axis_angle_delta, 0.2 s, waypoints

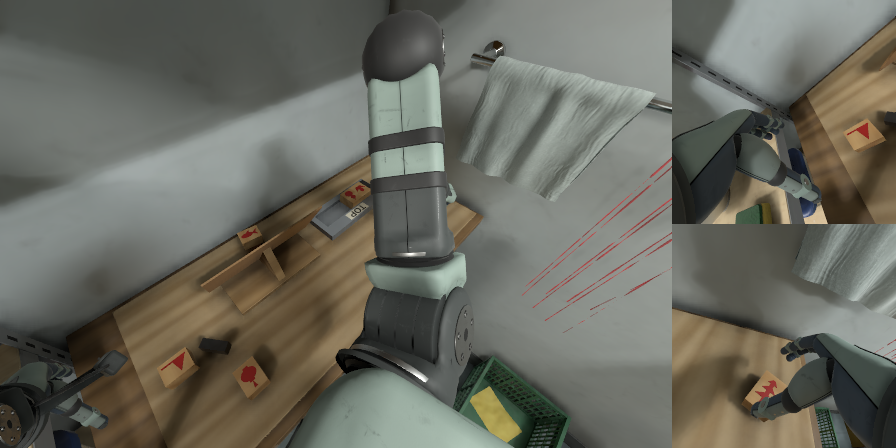R 146 -661 955, 29 -25 -92, -66 -75 0, 72, tips 12 -3 105, 20 82 105, 5 82 105, -8 34 55. L 411 60 1057, -1 0 -100, -100 -1 1, 81, tips 13 10 103, 18 -89 104, 3 -89 105, -11 -90 102. Base. Head -59 49. Camera 94 -69 1467, 34 -56 -75, -85 -52 0

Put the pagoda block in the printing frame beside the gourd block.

right position: -0.4 0.0 -0.1; rotation: -0.17 -0.28 -0.95 3.2; gripper: 7.2; index: 0.0 0.0 0.0; middle: 0.0 0.0 0.0; ring: 0.0 0.0 0.0
base: 0.0 0.0 0.0
head: 0.2 0.0
